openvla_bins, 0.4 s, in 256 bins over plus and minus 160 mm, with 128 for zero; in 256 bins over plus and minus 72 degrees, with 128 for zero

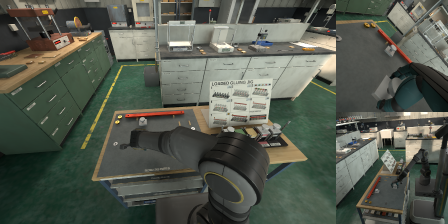R -114 166 642, 0 75 66, 0 -66 75, 45, tips 13 10 105, 18 68 106, 4 68 105. Base. Camera 632, 0 -75 -67

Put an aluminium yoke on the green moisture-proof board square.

181 76 152 129 127 127 95 128 128 128 128 128 128 128 128 128 128 128 128
